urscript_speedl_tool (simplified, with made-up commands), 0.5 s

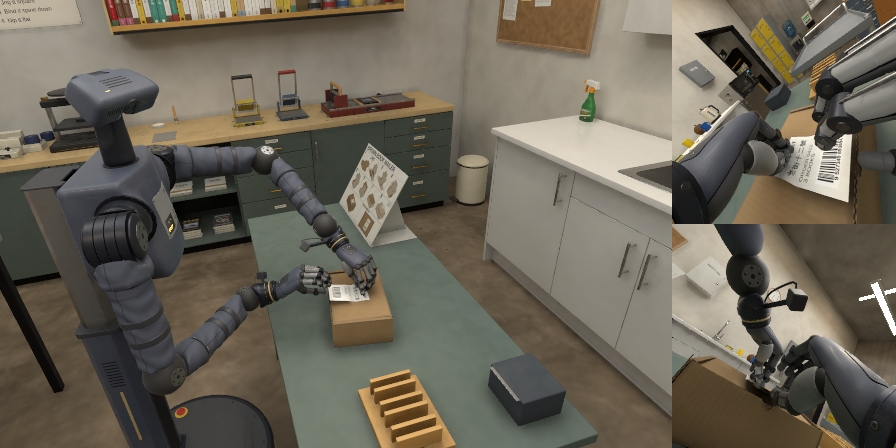R -77 740 1024, 91 41 6, 41 -91 3, 27, tips 15 23 124, 21 66 125, 4 65 125, -13 66 122, -27 68 109. L 29 770 1031, 25 93 -27, -61 37 70, 0, tips 15 -49 121, 22 -54 127, 4 -49 123, -13 -49 121, -28 -53 109. Base. Camera 1664, -3 47 88, 100 6 0

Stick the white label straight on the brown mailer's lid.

right: speedl(in_tool([0.000, -0.001, 0.003, 0.00, 0.00, 0.00]), a=5)
right: rq_move(195)
right: set_thumb([0.000, 0.004, 0.001])
right: set_index([0.000, 0.000, 0.000])
right: set_middle([0.000, 0.000, 0.000])
right: set_ring([0.000, 0.000, 0.000])
right: set_little([0.000, 0.000, 0.000])
left: speedl(in_tool([0.000, 0.000, 0.000, 0.00, 0.00, 0.00]), a=5)
left: rq_move(255)
left: set_thumb([0.001, -0.010, -0.005])
left: set_index([-0.001, 0.007, -0.004])
left: set_middle([0.001, 0.002, 0.000])
left: set_ring([0.000, 0.002, 0.000])
left: set_little([0.000, 0.000, 0.000])
set_base([0.000, 0.000, 0.000])
